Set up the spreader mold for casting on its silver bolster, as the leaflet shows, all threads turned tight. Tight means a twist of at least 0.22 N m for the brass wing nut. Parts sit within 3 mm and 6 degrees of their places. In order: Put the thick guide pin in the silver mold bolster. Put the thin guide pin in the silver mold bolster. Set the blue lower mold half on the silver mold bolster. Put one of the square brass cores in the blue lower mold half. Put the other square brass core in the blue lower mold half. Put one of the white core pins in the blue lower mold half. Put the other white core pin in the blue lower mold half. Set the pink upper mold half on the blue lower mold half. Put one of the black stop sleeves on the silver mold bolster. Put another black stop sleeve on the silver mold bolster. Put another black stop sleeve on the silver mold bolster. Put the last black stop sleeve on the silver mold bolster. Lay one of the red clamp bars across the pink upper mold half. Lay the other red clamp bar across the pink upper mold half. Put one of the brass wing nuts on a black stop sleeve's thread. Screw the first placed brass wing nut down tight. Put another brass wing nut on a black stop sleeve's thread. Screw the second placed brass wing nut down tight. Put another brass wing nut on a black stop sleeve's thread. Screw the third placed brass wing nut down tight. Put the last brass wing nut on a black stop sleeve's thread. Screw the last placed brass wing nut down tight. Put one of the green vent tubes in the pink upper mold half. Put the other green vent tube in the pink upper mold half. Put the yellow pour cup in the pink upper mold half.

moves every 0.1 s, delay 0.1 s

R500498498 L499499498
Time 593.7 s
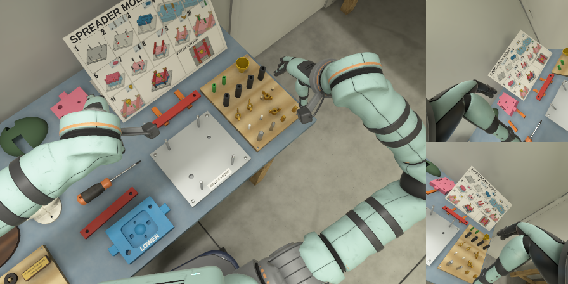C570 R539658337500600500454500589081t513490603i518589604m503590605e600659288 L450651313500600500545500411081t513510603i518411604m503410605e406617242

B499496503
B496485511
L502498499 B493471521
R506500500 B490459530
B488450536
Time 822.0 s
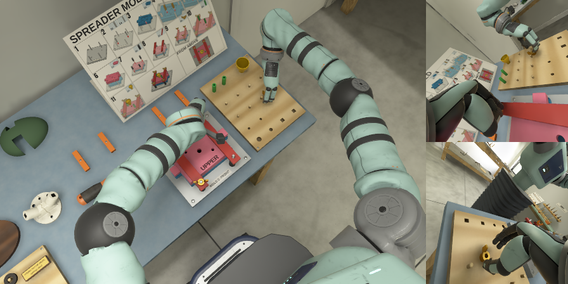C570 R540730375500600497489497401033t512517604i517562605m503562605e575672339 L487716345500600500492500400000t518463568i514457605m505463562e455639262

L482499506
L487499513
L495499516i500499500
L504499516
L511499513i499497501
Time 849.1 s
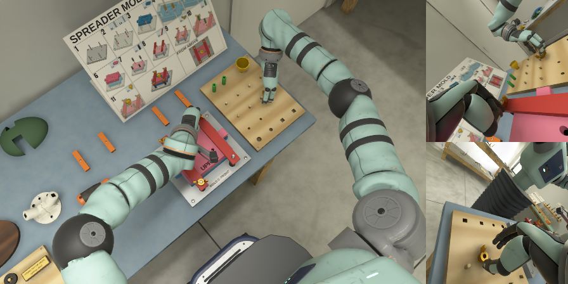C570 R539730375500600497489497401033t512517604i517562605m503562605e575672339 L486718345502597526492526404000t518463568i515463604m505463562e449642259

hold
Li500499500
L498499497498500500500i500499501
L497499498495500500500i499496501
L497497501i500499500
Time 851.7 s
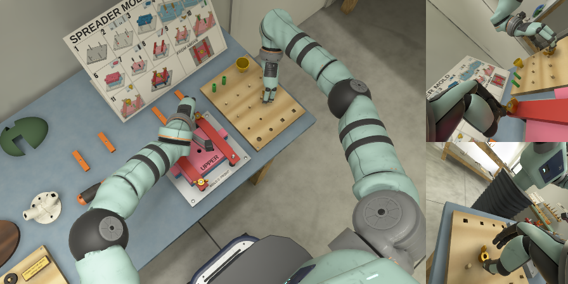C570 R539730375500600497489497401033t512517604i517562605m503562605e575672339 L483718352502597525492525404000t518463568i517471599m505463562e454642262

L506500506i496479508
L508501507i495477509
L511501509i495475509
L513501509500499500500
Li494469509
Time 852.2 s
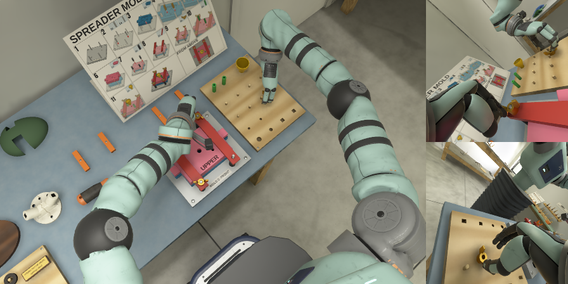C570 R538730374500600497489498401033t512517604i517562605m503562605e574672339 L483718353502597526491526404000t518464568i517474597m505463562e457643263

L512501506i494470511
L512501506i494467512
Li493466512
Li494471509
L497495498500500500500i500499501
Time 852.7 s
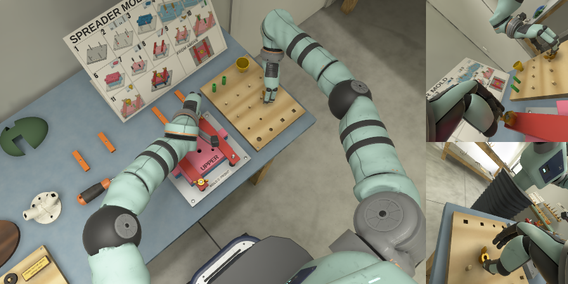C570 R540730375499600497488497401033t512517604i517562605m503562605e575673339 L487719356502597525492525404000t518463568i512446607m505463562e459644264

L494487491i502513498
L495484486498500500500i503518497
L498485485493500500500i501510498e506475500
L499490486489500501500i501505499e518473504
L499493488486500502500e520478504
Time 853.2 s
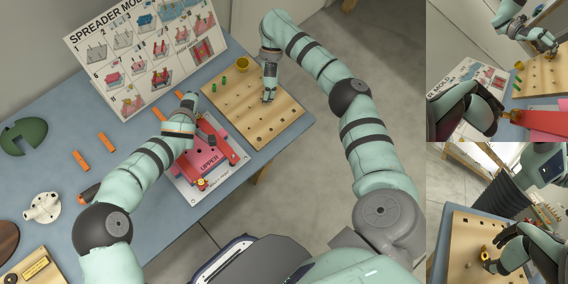C570 R539730375500600497489497401033t512517604i517562605m503562605e575673339 L485714351502598519492519402000t518463568i514458605m505463562e459633263

L499494488486500502500e507492502
L500496487488500501500e493503498
L499498490493500500500e491507498
hold
hold
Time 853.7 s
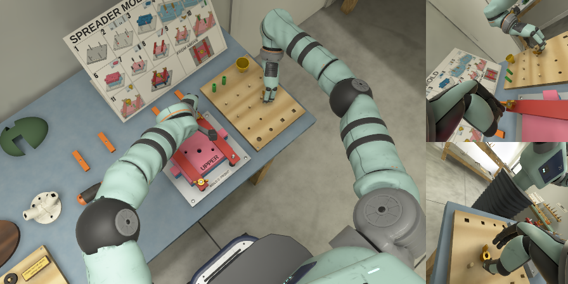C570 R539730375500600497489497401033t512517604i517562605m503562605e576673339 L484712347500600500492500400000t518463568i515460605m505463562e460631263

hold
L501498498
hold
L499500498
L497504500
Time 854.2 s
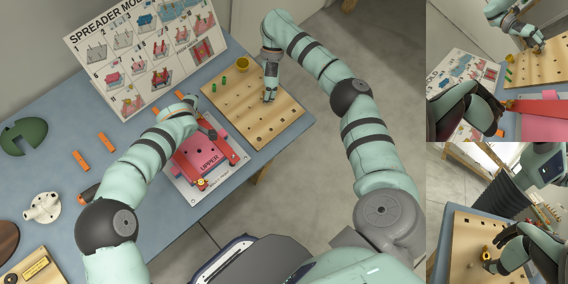C570 R539730375500600497489497401033t512517604i517562605m503562605e576673339 L484712347500600500492500400000t518463568i515460605m505463562e459631263

L497507501499500500500
L499507500
L500506498
L500505498
L500503499504499500500
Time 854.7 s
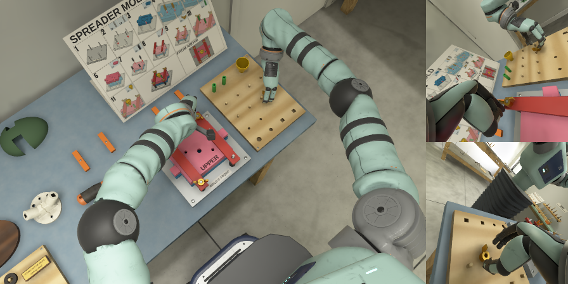C570 R539730375500600497489497401033t512517604i517562605m503562605e576673339 L483716347500600499492499400000t518463568i515460605m505463562e459636264

L499501499511499500500e509489501
L499502496513500499500
L501504494512501498500
L500502497513501498500
L497499505511500499500
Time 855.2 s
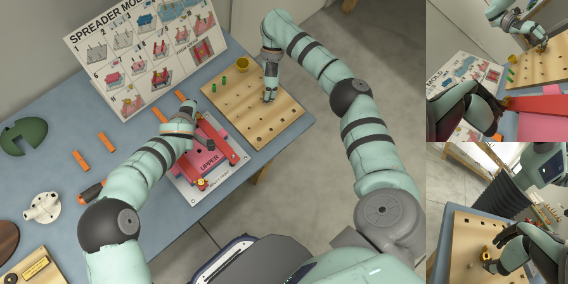C570 R540730375500600497489497401033t512517604i517562605m503562605e575673339 L484719347501598517492517402000t518463568i515460605m505463562e453639261

L497499510
L502500513502500500500
L505500512
L505500507i499493502
Li498490504
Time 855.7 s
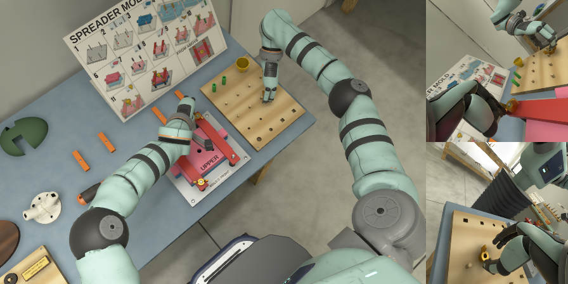C570 R539730375500600497489497401033t512517604i517562605m503562605e575673339 L482719353502597525492525404000t518464568i516469601m505463562e455643262

Li498488505
Li497487505
hold
L506500504
L506500505i496483506
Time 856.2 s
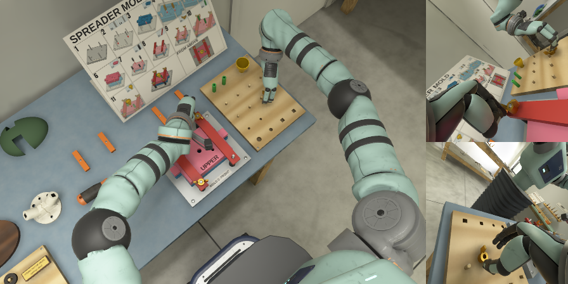C570 R539730374500600497489497401033t512517604i517562605m503562605e575673339 L483719353502597525492525404000t518464568i516470601m505463562e455643262

L507500506i496481506
L508501506i496480507
L509501507i496478507
L509501507i495475508
L509501507
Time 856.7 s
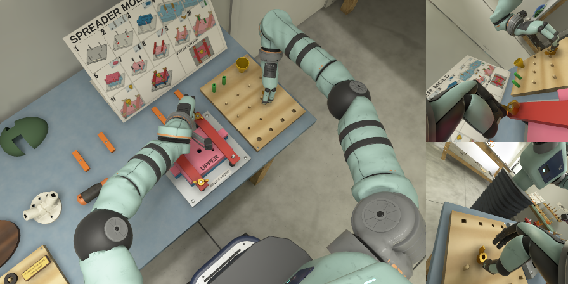C570 R538730374500600497489498401033t512517604i517562605m503562605e575673339 L483719353502597526492526404000t518465568i517471600m505463562e456644263

Li495473508
Li494472508
Li494468509
L507500503i494466509
L503497494497499500500i493464509
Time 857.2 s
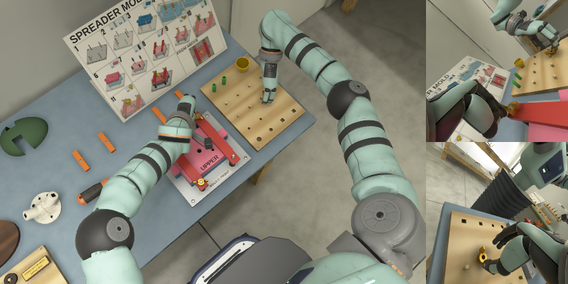C570 R539730374500600497489497401033t512517604i517562605m503562605e575673339 L483719353502597526491526404000t518465568i517471600m505463562e456644263

L500494489496499501500i493464508
L500495493497499501500i494469505
hold
Li496478502
Li496481502
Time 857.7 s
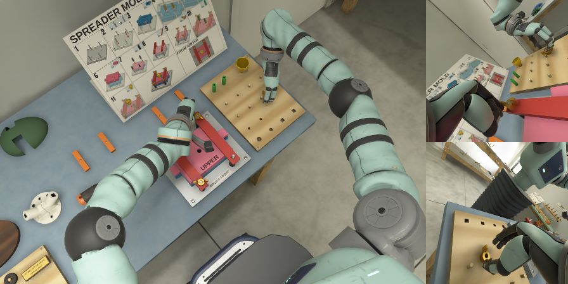C570 R539730375500600497489497401033t512517604i517562605m503562605e575673339 L482718350502598522492522403000t518463568i514454606m505463562e453640262

R500501499t500504500i500497500m500496500 L501494501
R500507500t500505500i500496500m500494500 L500487501i497483501
R500512500i500496500 L498482495499501500500i497486501
R500512499501500500500t500504500i500496500m500494499 L491482479498503500500
R500509498t500503500i500496500m500494499 L482486463496504500500i501510499
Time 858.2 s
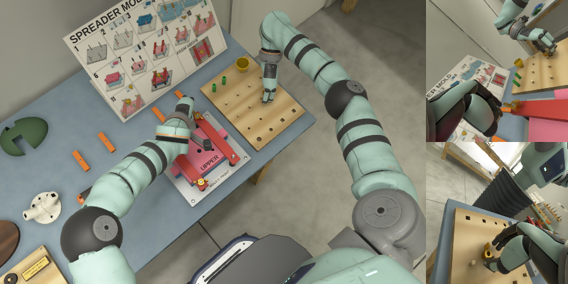C570 R539735376499600497488497401023t513521604i517558605m503557605e572675338 L481713348502598521491521403000t518463568i512442608m505463562e449633259

R499503497t500503500i500496500m500495500 L477488455496504500500i502515498
Rt500503500i500496500m500496500 L476490453495505501500i502515497
Rt500504500i500496500m500496500 L476492453494506501500i501508498
Rt500504500i500496500m500495500 L477492454494505500500i501505499e482473474
Rt500501500i501500500m501500500 L477492454494505501500
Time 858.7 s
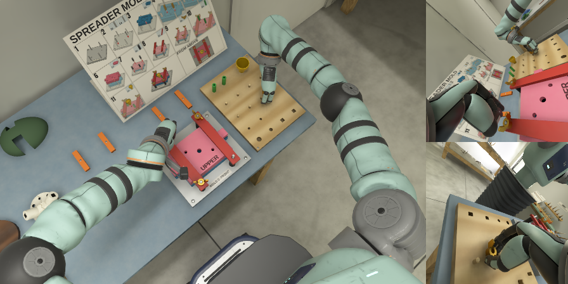C570 R539736375500600498489498401014t513525605i517553605m503551605e571675338 L469708325502599514482514403000t518463568i514458605m505463562e433622244

R501499498t500506498i500496498m500498498 L477491454494505501500
Rt501512496i500492497m500496497 L476491454494505501500
Rt502516495i499490497m500495498 L476491454494505501500
L477492454494505501500
Rt503512496 L480493458495505501500
